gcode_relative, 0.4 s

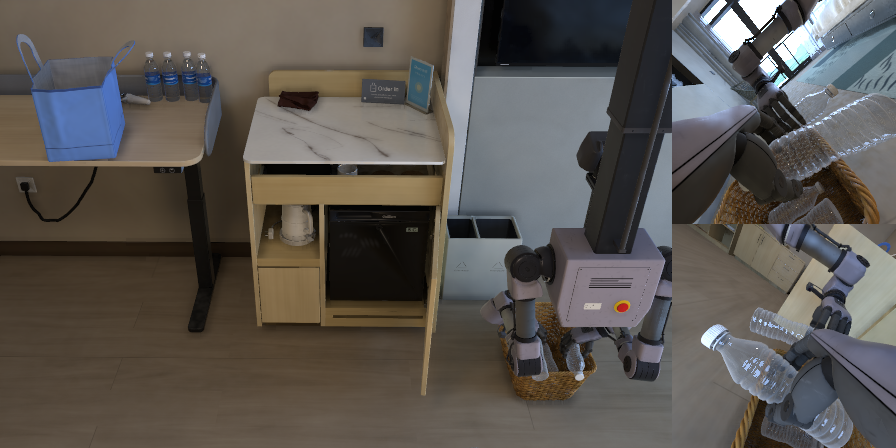R 220 -82 272, -5 25 -97, 4 97 25, 45, tips 15 15 124, 23 76 125, 5 74 125, -13 75 121, -34 76 108. L 261 58 300, 4 -36 -93, 5 93 -36, 49, tips 15 -14 124, 23 -80 125, 5 -76 126, -13 -71 122, -33 -73 109. Base. Camera -1718 800 2141, 83 0 -55, 0 -100 0

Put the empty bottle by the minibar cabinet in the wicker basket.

T1 G91 G1 X59.7 Y-4.0 Z-24.6 A-3.3 B0.3 C5.7 S30.1
T1 M100 (little) 0.1 1.3 -0.2
T2 G91 G1 X76.1 Y10.6 Z-14.8 A2.4 B-3.8 C-0.1 S34.6
